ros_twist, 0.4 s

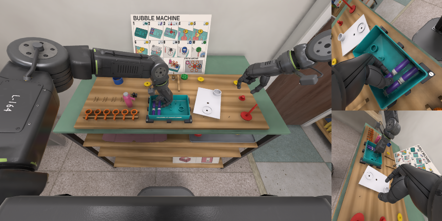R 461 -291 188, 0 0 -100, 51 86 0, 20, tips 12 17 104, 12 62 105, 6 37 62, -8 34 56, -18 33 50. L 499 28 40, 1 47 -88, 3 88 47, 3, tips 13 -28 105, 13 -51 105, 6 -37 54, -8 -36 48, -18 -34 44. Base. Head 0 54. Camera 126 -2 523, 58 0 -82, 0 -100 0

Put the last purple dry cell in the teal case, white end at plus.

right_twist: {linear: {x: 0.000, y: 0.000, z: 0.000}, angular: {x: 0.00, y: 0.00, z: 0.00}}
right_gripper: {position: 0.020}
right_thumb: {thumb_x: 0.000, thumb_y: 0.000, thumb_z: 0.000}
right_index: {index_x: 0.000, index_y: 0.000, index_z: 0.000}
right_middle: {middle_x: 0.000, middle_y: 0.000, middle_z: 0.000}
right_ring: {ring_x: 0.000, ring_y: 0.000, ring_z: 0.000}
right_little: {little_x: 0.000, little_y: 0.000, little_z: 0.000}
left_twist: {linear: {x: 0.000, y: 0.000, z: -0.004}, angular: {x: 0.00, y: 0.00, z: 0.00}}
left_gripper: {position: 0.004}
left_thumb: {thumb_x: -0.002, thumb_y: 0.023, thumb_z: 0.006}
left_index: {index_x: -0.002, index_y: -0.021, index_z: 0.006}
left_middle: {middle_x: 0.000, middle_y: 0.000, middle_z: 0.000}
left_ring: {ring_x: 0.000, ring_y: 0.000, ring_z: 0.000}
left_little: {little_x: 0.000, little_y: 0.000, little_z: 0.000}
cmd_vel: {linear: {x: 0.000, y: 0.000}, angular: {z: 0.000}}
head: {pan: 0.00, tilt: 0.00}
